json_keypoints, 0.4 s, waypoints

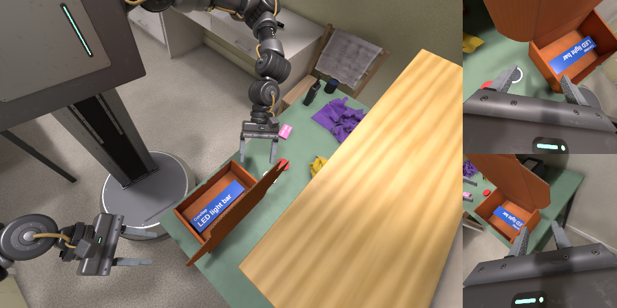R 484 -32 188, 48 63 -62, 80 -60 0, 45. L 425 357 118, 53 -43 -73, -61 -79 2, 88. Base. Camera 628 54 720, -38 35 -86, 60 80 6
{"right": {"points": [426.5, -107.5, 261.5, 457.5, -12.4, 187.5, 509.6, -51.6, 187.8]}, "left": {"points": [361.6, 408.0, 206.0, 392.5, 314.1, 119.2, 458.0, 399.7, 116.8]}, "base": [0.0, 0.0, 0.000]}

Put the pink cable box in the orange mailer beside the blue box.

{"right": {"points": [426.8, -107.4, 261.3, 457.8, -12.5, 187.3, 509.9, -51.6, 187.6]}, "left": {"points": [318.1, 480.1, 176.1, 387.6, 413.8, 86.2, 403.5, 520.4, 84.5]}}
